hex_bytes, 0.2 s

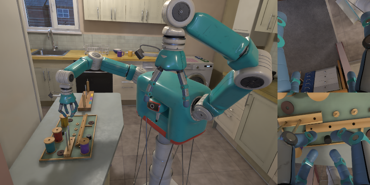R -360 518 859, 0 100 -1, 70 0 71, 32, tips 0 -23 123, 23 0 123, 0 23 123, -23 0 123. L 93 199 469, 0 100 0, -55 0 83, 126, tips 0 73 123, 73 0 123, 0 -73 123, -73 0 123. Base. Camera 703, 2 39 92, 100 -5 0

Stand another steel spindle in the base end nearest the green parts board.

8017FC803800800800BDF8008008008008008008008008008008008008058008028008008000008008008008008008008008008008008008008027D28F4
